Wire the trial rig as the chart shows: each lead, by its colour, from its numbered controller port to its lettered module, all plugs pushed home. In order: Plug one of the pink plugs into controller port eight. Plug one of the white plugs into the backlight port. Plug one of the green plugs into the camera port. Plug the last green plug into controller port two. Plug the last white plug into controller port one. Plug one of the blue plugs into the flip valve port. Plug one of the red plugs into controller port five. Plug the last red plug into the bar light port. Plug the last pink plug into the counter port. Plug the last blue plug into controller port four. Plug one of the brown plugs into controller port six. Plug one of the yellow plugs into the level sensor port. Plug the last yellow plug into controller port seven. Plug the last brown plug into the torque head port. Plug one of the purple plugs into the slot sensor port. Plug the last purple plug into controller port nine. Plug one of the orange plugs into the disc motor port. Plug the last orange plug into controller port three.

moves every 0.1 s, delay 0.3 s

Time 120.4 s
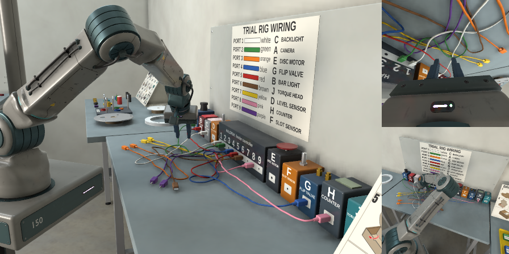C513 R493577539504587550400501507030e460492435

R458502533500467501500e520528536
R459502532500467500500e516526540
R461502530500469500500e512523542
R467504525500474500500e508520538
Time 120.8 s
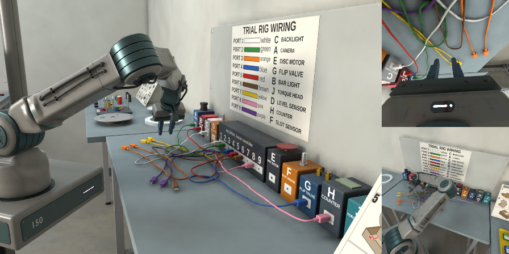C513 R475578553480587546408500460030e470505443

R474507519500480500500
R484509511500488500500
R492509506501494500500
R497508502501497500500
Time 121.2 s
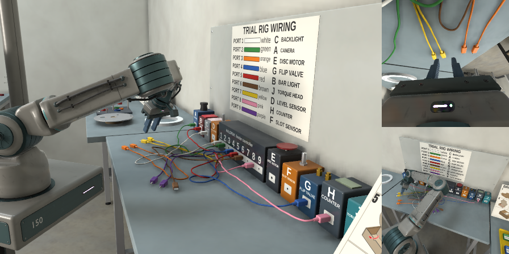C513 R459579566462587533434500424030e476515460

R499506500500499500500
R500503500
hold
hold
